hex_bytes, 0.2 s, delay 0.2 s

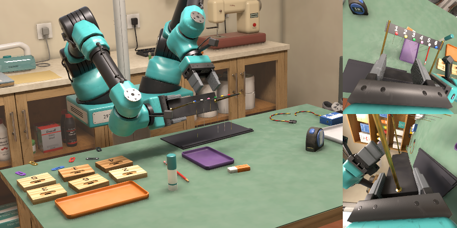R -4 470 1720, 85 1 52, 18 93 -32, 60. L 90 407 1743, 37 69 -62, -79 -12 -60, 60. Camera 1401, -1 27 96, 100 5 0

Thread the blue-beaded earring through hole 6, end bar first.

80A80881E81180E6397807926DC7227DF86E8C65BD
